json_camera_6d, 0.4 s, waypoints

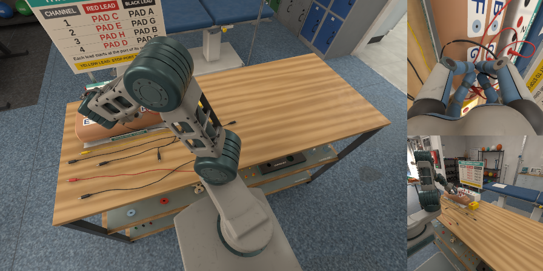R -298 -104 777, -11 -7 99, 46 -89 -2, 14, tips 0 -15 156, 16 0 157, 0 18 157, -10 0 155. Base. Head -18 56. Camera 1526, 0 -56 -83
{"arm": {"position": [-0.298, -0.104, 0.777], "rotation": [-0.882, -0.452, -0.131, 0.458, -0.889, -0.015], "gripper": 0.014, "thumb": [0.000, -0.015, 0.156], "index": [0.016, 0.000, 0.157], "middle": [0.000, 0.018, 0.157], "ring": [-0.010, 0.000, 0.155]}, "base": [0.000, 0.000, 0.000], "head": [-0.316, 0.975]}

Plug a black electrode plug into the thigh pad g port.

{"arm": {"position": [-0.301, -0.103, 0.779], "rotation": [-0.883, -0.452, -0.130, 0.457, -0.889, -0.015], "gripper": 0.000, "thumb": [0.000, -0.015, 0.156], "index": [0.010, 0.000, 0.155], "middle": [0.000, 0.010, 0.154], "ring": [-0.009, 0.000, 0.155]}, "base": [0.000, 0.000, 0.000], "head": [-0.314, 0.974]}
